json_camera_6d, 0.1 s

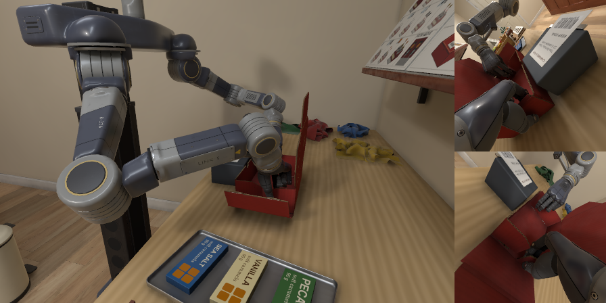R 120 126 655, 21 94 27, 27 -32 91, 0, tips 18 38 125, 23 50 124, 6 49 122, -10 43 56, -22 42 51. L 145 55 871, 15 97 21, 38 -25 89, 6, tips 15 -29 124, 22 -50 122, 6 -50 120, -11 -50 64, -22 -43 51. Base. Camera 378, -1 -94 -34
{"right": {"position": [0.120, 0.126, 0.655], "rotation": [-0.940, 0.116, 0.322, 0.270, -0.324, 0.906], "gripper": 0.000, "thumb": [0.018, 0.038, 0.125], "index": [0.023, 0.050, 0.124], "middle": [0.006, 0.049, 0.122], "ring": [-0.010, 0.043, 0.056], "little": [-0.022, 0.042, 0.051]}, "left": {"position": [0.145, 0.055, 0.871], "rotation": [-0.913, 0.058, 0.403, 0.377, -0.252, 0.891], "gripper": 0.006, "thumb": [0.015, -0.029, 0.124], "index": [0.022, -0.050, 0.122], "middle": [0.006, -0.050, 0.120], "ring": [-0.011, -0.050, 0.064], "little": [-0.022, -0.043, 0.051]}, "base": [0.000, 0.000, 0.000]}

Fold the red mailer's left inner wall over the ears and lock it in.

{"right": {"position": [0.121, 0.126, 0.659], "rotation": [-0.938, 0.111, 0.328, 0.278, -0.323, 0.904], "gripper": 0.000, "thumb": [0.018, 0.068, 0.111], "index": [0.021, 0.044, 0.121], "middle": [0.004, 0.028, 0.107], "ring": [-0.010, 0.044, 0.057], "little": [-0.022, 0.042, 0.051]}, "left": {"position": [0.147, 0.054, 0.873], "rotation": [-0.932, 0.060, 0.358, 0.347, -0.144, 0.927], "gripper": 0.000, "thumb": [0.019, -0.067, 0.108], "index": [0.021, -0.044, 0.118], "middle": [0.005, -0.046, 0.117], "ring": [-0.011, -0.046, 0.061], "little": [-0.022, -0.042, 0.051]}, "base": [0.000, 0.000, 0.000]}
